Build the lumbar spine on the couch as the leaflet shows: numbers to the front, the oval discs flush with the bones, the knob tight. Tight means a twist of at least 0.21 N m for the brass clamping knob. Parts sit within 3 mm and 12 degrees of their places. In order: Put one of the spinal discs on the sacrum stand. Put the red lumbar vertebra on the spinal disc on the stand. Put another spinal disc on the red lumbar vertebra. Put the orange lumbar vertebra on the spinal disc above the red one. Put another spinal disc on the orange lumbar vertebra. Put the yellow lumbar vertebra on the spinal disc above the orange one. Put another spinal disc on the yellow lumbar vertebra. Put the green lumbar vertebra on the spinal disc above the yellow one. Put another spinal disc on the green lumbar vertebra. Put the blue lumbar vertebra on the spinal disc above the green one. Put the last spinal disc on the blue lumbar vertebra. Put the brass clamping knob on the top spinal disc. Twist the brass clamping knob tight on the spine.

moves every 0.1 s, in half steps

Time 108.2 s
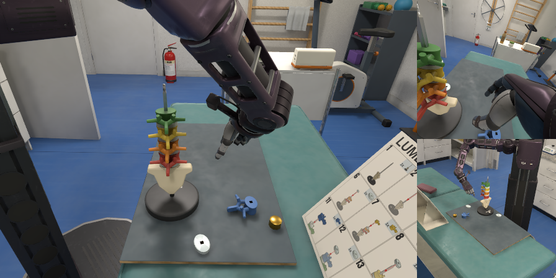C531 R510578367459591511526500596029t513511604i513568605m505537562r492534556l482533550e483490320

R522576459499538504500
R516572458501538504500
R508566457501536504500
R502558458500538502500
R493552460500538502500
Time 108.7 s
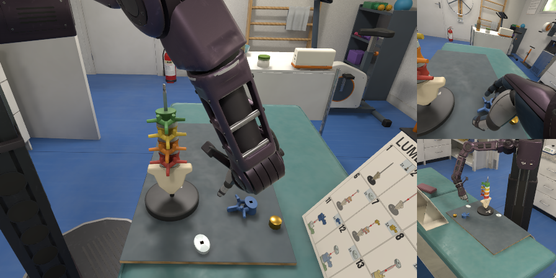C531 R513596357462589525557501582029t513511604i513568605m505537562r492534556l482533550e488498326

R485546461502538500500
R479540460502538500500
R475534461500540500500
R470530462500538500500
R466526463500538500500
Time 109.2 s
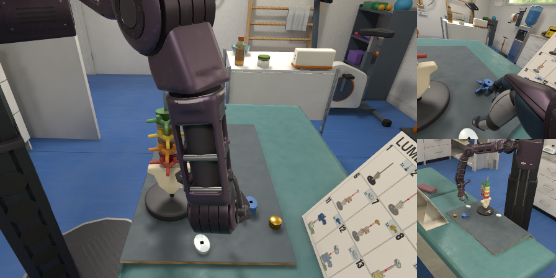C531 R507605346472588538581500559029t513511604i513568605m505537562r492534556l482533550e488504327

R464526463498538500500
R464528465498536500500
R473526469500530498500
R486524479500522498500
R494518489500512500500
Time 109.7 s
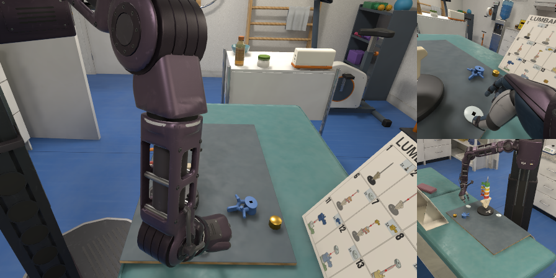C531 R501612339483588544593500536029t513511604i513568605m505537562r492534556l482533550e486511327

hold
hold
hold
R499508508
R496520513
R493534517498498500500
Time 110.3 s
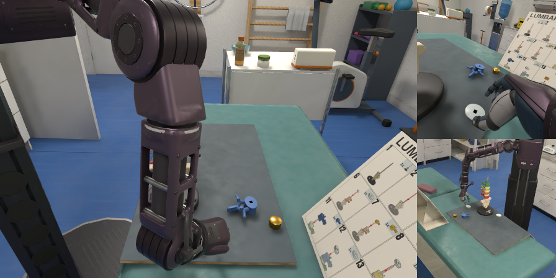C531 R501614339483588544593500536029t513511604i513568605m505537562r492534556l482533550e486514329

R492542519498496500500
R494540513
R497530508
R500516502
hold
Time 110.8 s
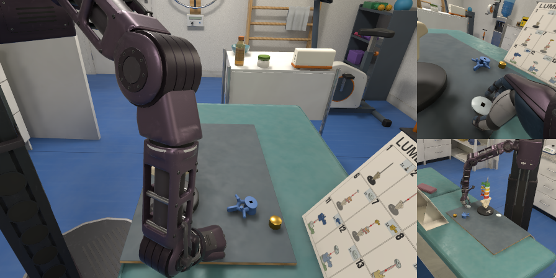C531 R499623342482588543593500538029t513511604i513568605m505537562r492534556l482533550e484523332

hold
Rt499506500i499495500
hold
hold
Rt500505500i500495500
